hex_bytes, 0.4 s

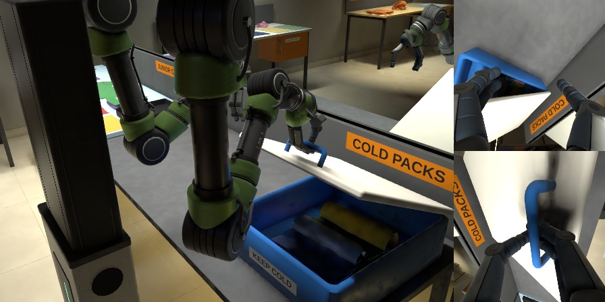R 198 450 972, 27 95 19, -78 33 -53, 0, tips 0 2 141, 12 3 145, -12 4 145. L 47 453 1296, 17 98 12, 44 -18 88, 92, tips 0 55 145, 12 -54 147, -12 -54 146. Base. Camera 1644, -2 42 91, 100 4 0

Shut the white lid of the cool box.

805A2F9DC7E5801802FFF80080080080080080080080080080080080080080080044A800800800800800800800800800800800800
